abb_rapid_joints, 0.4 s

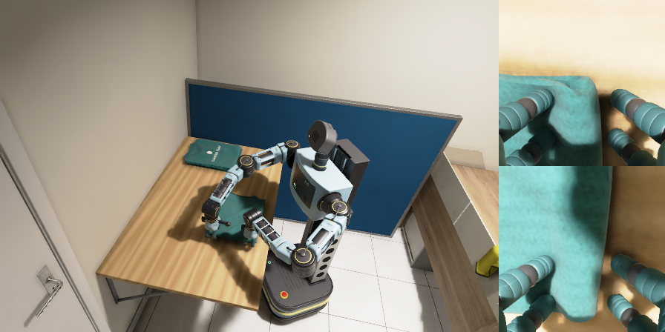R joints 86 -1 -101 44 92 -91 -14, 552 -47 26, -10 -18 -98, 49 84 -21, 44, tips 18 -29 131, 19 30 131, -19 29 131, -19 -30 131. L joints 77 36 -90 111 -94 78 134, 385 49 25, -11 -18 -98, 49 84 -21, 43, tips 19 30 132, 19 -30 131, -19 -30 131, -19 30 131. Torso joints 612. Base. Camera 802 915 1259, -31 -72 -62, -94 33 8
T_ROB_R: MoveAbsJ [85.9,-1.4,-100.9,44.2,91.8,-91.0,-13.9], vmax, fine, tool0;
T_ROB_R: g_MoveTo 43.6;
T_ROB_R: Set_thumb [18.4,-29.5,131.3];
T_ROB_R: Set_index [18.6,30.3,131.0];
T_ROB_R: Set_middle [-18.6,29.4,131.3];
T_ROB_R: Set_ring [-18.6,-30.3,131.4];
T_ROB_L: MoveAbsJ [76.8,36.0,-90.0,111.1,-94.3,78.3,134.0], vmax, fine, tool0;
T_ROB_L: g_MoveTo 43.5;
T_ROB_L: Set_thumb [18.6,29.7,131.6];
T_ROB_L: Set_index [18.6,-29.9,130.6];
T_ROB_L: Set_middle [-18.6,-30.4,130.8];
T_ROB_L: Set_ring [-18.6,30.0,130.9];
Set_torso [612.1];
Set_base [0.0,0.0,0.0];

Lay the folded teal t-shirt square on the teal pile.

T_ROB_R: MoveAbsJ [85.3,-1.6,-101.0,43.5,91.5,-90.5,-14.2], vmax, fine, tool0;
T_ROB_R: g_MoveTo 43.8;
T_ROB_R: Set_thumb [18.4,-29.7,131.3];
T_ROB_R: Set_index [18.6,30.4,131.6];
T_ROB_R: Set_middle [-18.6,29.7,131.4];
T_ROB_R: Set_ring [-18.6,-29.6,130.4];
T_ROB_L: MoveAbsJ [76.3,35.9,-90.4,110.8,-95.0,77.7,133.9], vmax, fine, tool0;
T_ROB_L: g_MoveTo 44.2;
T_ROB_L: Set_thumb [18.5,30.5,130.5];
T_ROB_L: Set_index [18.6,-29.9,131.7];
T_ROB_L: Set_middle [-18.6,-31.0,130.6];
T_ROB_L: Set_ring [-18.6,29.8,130.9];
Set_base [0.0,-0.1,0.0];
